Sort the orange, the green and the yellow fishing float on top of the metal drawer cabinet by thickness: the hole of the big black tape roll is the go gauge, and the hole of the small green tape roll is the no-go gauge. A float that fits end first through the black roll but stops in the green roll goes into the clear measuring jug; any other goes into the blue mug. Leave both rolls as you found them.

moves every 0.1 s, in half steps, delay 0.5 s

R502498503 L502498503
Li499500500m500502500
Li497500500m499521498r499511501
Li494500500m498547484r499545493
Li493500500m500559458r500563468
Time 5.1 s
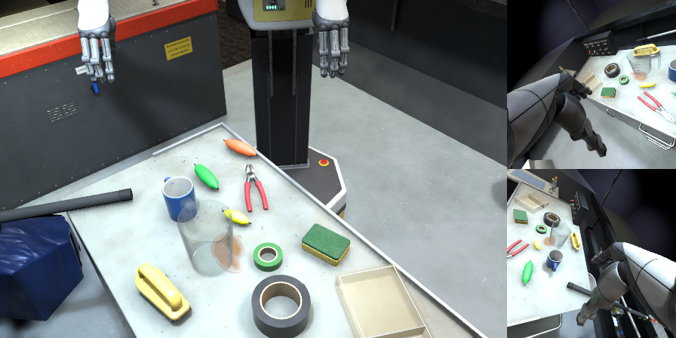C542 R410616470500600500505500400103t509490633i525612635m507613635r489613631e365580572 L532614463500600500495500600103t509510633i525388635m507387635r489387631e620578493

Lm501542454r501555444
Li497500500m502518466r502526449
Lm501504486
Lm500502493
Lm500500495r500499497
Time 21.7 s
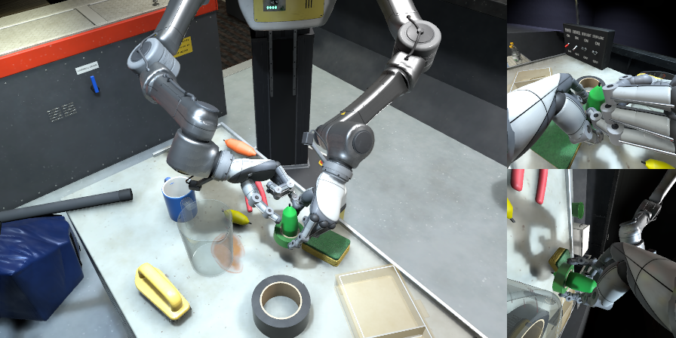C542 R507665394557551436573503568024t514522634i516579635m507547577r489543570e429626489 L510678391439579497495500600040t512490634i517414635m507452567r489454560e592622489

R504498502i500497499 Lt498485499
Rt500508498i501492498m500500497r500500498 Lt498485499
Rt501513496i502487496r500500497 Lt498485499
Rt501513496m500500496r500500497 Lt499485499
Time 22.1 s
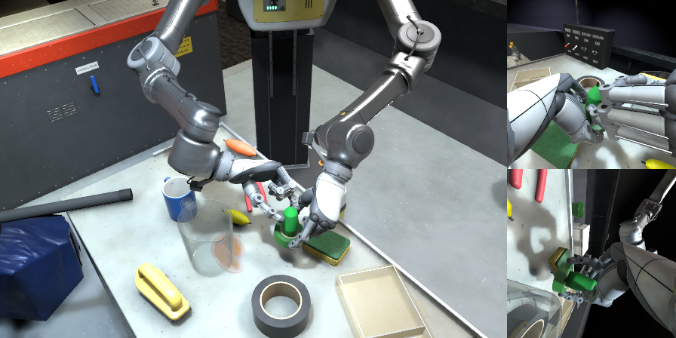C542 R507665394557551436574503568016t515528634i516573635m507547580r489543571e430625488 L510678391439579497495500600040t512490634i517414635m507452567r489454560e593623489

Rt501514496i502487496m500500497r500500497 Lt499485499
Rt501513497m500500497r500500497 Lt499485499
Rt500513497m500500497r500500497 Lt499485499
Rt500512497m500500497r500500497 Lt499485499
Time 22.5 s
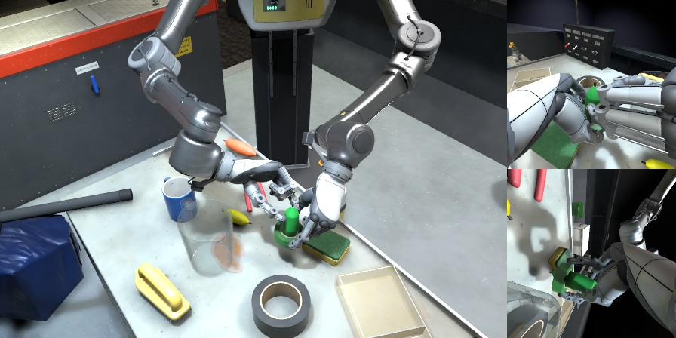C542 R508665394557551436574503568013t515529634i517570635m507547580r489543571e430625488 L510678391439579497495500600040t512490634i517414635m507452567r489454560e593623489

Rt500512497m500500497r500501497 Lt499485499
R502494503t500512497m500500497r500501497 Lt499485499
R502492503t501512497i501489497m500500497r500501497 Lt499485499
R499482503t500512497m500500497r500501498 Lt499485499
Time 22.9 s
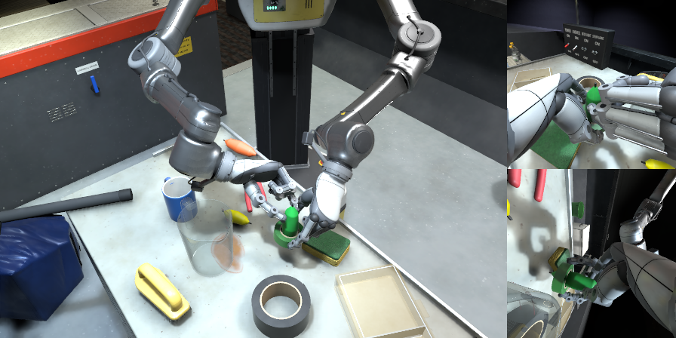C542 R508665394557551436573503568010t515531633i517568635m507547575r489543567e430625488 L510678391439579497495500600040t512490634i517414635m507452567r489454560e593623489

R499472503t500512497i501489497m500501498 Lt499485499
R498454504t501512497m500501498r500502499 Lt499485499
R495438503503502501500t501512497i502488497 Lt499485499
R484424501507508503500t500512497 Lt499485499
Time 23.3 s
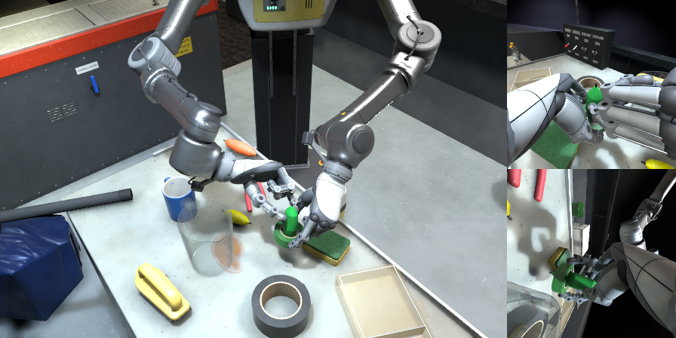C542 R508665394557551436573503568008t516533634i517567634m507547571r489544563e430625488 L510678391439579497495500600040t512490634i517414635m507452567r489454560e593623489

R468418499510512505500t500511497i501489497e476444492 Lt499485499
R445420495517518508500t500508498i501492498 L508498505t499485499
R422428493523524509500t500505499i501495499 L518498505t499485499
R404444491525526510500t499503499i500497499m500500501r500500501 L535498506t499485499
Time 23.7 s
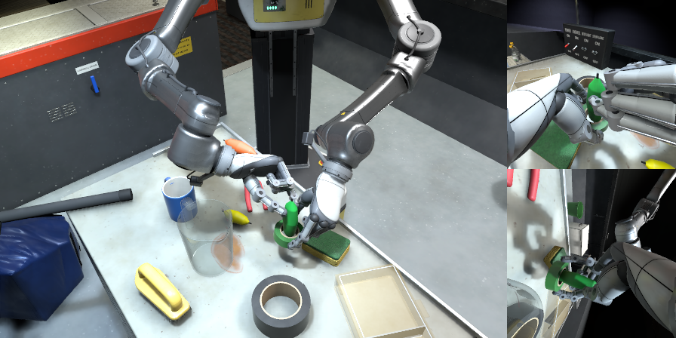C542 R507658394557551436574503568007t516534634i517566635m507548568r489546561e427621488 L510678391439579497495500600040t512490634i517414635m507452567r489454560e593623489

R393458488528528510500t499502499i500498499m500500503r500499502e474444505 L552496507t499485499
R395470489526528512500t499501500i500499500m500499504r500498503 L566498507t499485499
R408478490523524509500t499501500i500499500m500499505r500498504 L581498507t499485499
R429488493517518508500t499502500i500498500m500499504r500499504 L581498507t499485499
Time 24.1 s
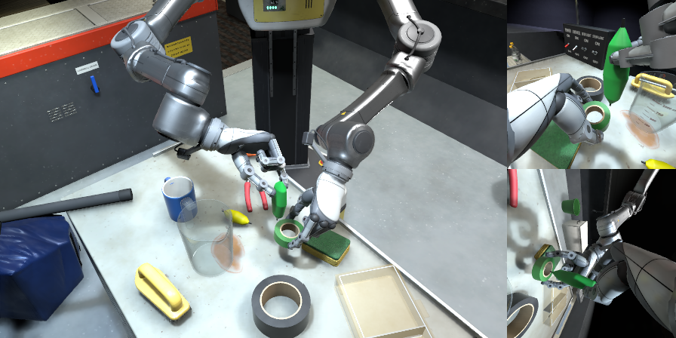C542 R500644393550558435579501561007t516534634i517566635m507548567r489547560e421612488 L510678391439579497495500600040t512490634i517414635m507452567r489454560e593622489

R452494495513512506500t499502499 L574498507t499485499e543480508
R473496498t499503499m500500502 L556498506t499485499e529482505
R491496501501502502500t499502499m500500502r500500501 L539496506t499485499e518486503
Rt499502500m500500502r500499502 L520498506t499485499e504494500
